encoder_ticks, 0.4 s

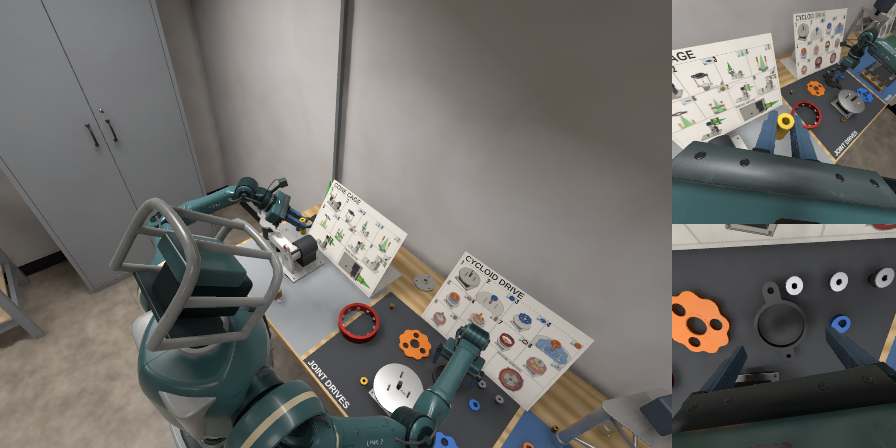R joints 56 28 -36 54 -135 97 0, 587 -338 70, -1 0 -100, 14 -99 0, 110. L joints 38 73 -16 122 -84 62 -6, 462 248 351, 57 -58 -58, -72 -70 0, 19. Torso joints 484. Base. Camera -25 -404 1088, 52 53 -67, 74 -67 5
2683,2369,1638,2659,510,3154,2047,110,2478,2884,1868,3432,1095,2750,1974,19,484,0,0,2048

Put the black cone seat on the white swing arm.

2676,2352,1626,2619,505,3114,2032,107,2478,2884,1868,3432,1095,2750,1974,9,484,0,0,2048
